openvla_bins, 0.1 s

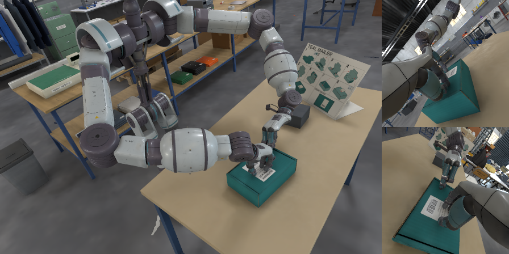R 277 171 997, 18 77 61, 79 -48 38, 29, tips 26 34 153, 30 83 154, 6 84 154. L 343 102 1080, -8 99 12, 65 -4 76, 0, tips 19 -55 147, 30 -65 155, 9 -55 79. Base. Camera 1673, -17 -78 -60

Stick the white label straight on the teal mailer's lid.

130 127 123 128 128 128 62 130 131 128 128 128 128 128 128 128 128 128 128 128 128 128 0 128 128 128 128 128 128 128 128 128 128 128 128
